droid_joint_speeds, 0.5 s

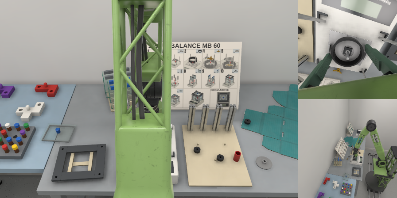R joints 2 23 141 0 16 -30, 541 -15 84, 0 0 -100, -47 88 0, 101. Torso joints 577. Base. Camera -127 -14 814, 77 0 -64, -1 -100 -1

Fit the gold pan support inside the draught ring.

[0.00, -0.28, -0.18, -0.01, 0.46, -0.05, 0.03, 0.000, 0.000, 0.000, 0.000]
